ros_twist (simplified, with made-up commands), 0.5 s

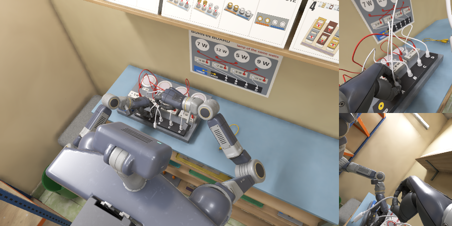R 402 164 280, 0 67 -74, 0 74 67, 0, tips 18 39 107, 19 51 108, 7 45 63, -10 43 56, -22 41 51. L 440 269 75, 2 -31 -95, -92 38 -14, 2, tips 15 -38 124, 24 -55 126, 5 -55 125, -10 -43 56, -22 -42 51. Base. Camera -108 -265 1202, 44 33 -83, 48 -87 -9

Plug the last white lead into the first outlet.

right_twist: {linear: {x: 0.000, y: 0.001, z: 0.000}, angular: {x: 0.00, y: 0.00, z: 0.00}}
right_gripper: {position: 0.000}
right_thumb: {thumb_x: 0.000, thumb_y: 0.000, thumb_z: 0.000}
right_index: {index_x: 0.000, index_y: 0.000, index_z: 0.000}
right_middle: {middle_x: 0.000, middle_y: 0.000, middle_z: 0.000}
right_ring: {ring_x: 0.000, ring_y: 0.000, ring_z: 0.000}
right_little: {little_x: 0.000, little_y: 0.000, little_z: 0.000}
left_twist: {linear: {x: 0.001, y: 0.000, z: 0.009}, angular: {x: 0.00, y: 0.00, z: 0.00}}
left_gripper: {position: 0.000}
left_thumb: {thumb_x: -0.002, thumb_y: 0.010, thumb_z: 0.004}
left_index: {index_x: 0.002, index_y: -0.005, index_z: 0.002}
left_middle: {middle_x: 0.001, middle_y: -0.005, middle_z: 0.003}
left_ring: {ring_x: 0.000, ring_y: 0.000, ring_z: 0.000}
left_little: {little_x: 0.000, little_y: 0.000, little_z: 0.000}
cmd_vel: {linear: {x: 0.000, y: 0.000}, angular: {z: 0.000}}
